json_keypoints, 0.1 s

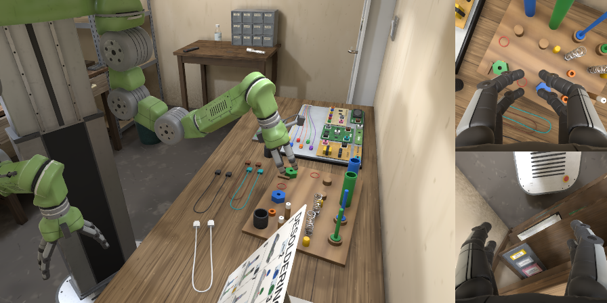R 272 -146 794, 0 0 -100, 9 100 0, 126, tips 18 -74 147, 18 74 147, -18 74 147, -18 -74 147. L 515 423 916, 25 29 -92, 72 -70 -2, 23, tips 18 20 147, 18 -19 146, -18 -19 147, -18 20 146. Base. Camera 959 -232 1427, -63 58 -51, 69 72 -3
{"right": {"points": [272.1, -146.3, 914.3, 265.8, -218.7, 794.1, 278.3, -73.1, 794.6], "thumb": [18.4, -73.8, 146.7], "index": [18.4, 73.7, 146.7], "middle": [-18.4, 73.7, 146.7], "ring": [-18.4, -73.6, 146.7]}, "left": {"points": [485.1, 388.4, 1027.1, 530.8, 407.9, 915.8, 500.2, 437.5, 916.6], "thumb": [18.4, 19.5, 146.8], "index": [18.4, -19.0, 146.2], "middle": [-18.4, -19.5, 146.6], "ring": [-18.4, 19.5, 146.3]}, "base": [0.0, 0.0, 0.000]}

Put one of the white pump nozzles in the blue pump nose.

{"right": {"points": [272.0, -146.3, 914.4, 265.7, -218.6, 794.1, 278.2, -73.0, 794.7]}, "left": {"points": [522.7, 355.6, 1027.8, 569.7, 367.9, 916.0, 542.2, 400.8, 916.3], "thumb": [18.4, 19.6, 146.8], "index": [18.4, -19.3, 146.3], "middle": [-18.4, -19.8, 146.7], "ring": [-18.4, 20.1, 146.2]}, "base": [-0.1, 0.1, 0.000]}
